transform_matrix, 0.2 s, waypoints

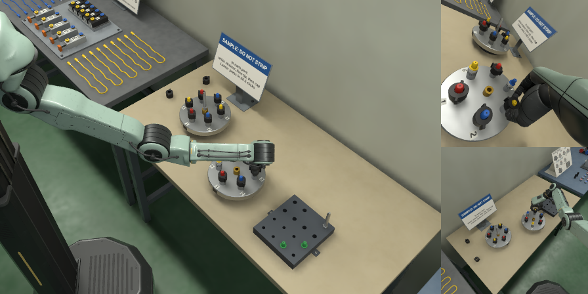R 763 23 989, 0 0 -100, 24 97 0, 15, tips 20 32 148, 20 79 150, 8 54 76, -14 51 67. Base. Camera 502 -1016 2328, 8 65 -75, 99 -13 0
matrix: -0.971 0.238 -0.001 0.763 0.238 0.971 0.000 0.023 0.000 0.000 -1.000 0.989; gripper: 0.015; thumb: 0.020 0.032 0.148; index: 0.020 0.079 0.150; middle: 0.008 0.054 0.076; ring: -0.014 0.051 0.067
base: 0.000 0.000 0.000

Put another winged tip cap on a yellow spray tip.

matrix: -0.973 0.229 0.000 0.763 0.229 0.973 0.000 0.023 0.000 0.000 -1.000 0.984; gripper: 0.000; thumb: 0.021 0.042 0.146; index: 0.022 0.069 0.148; ring: -0.013 0.051 0.068
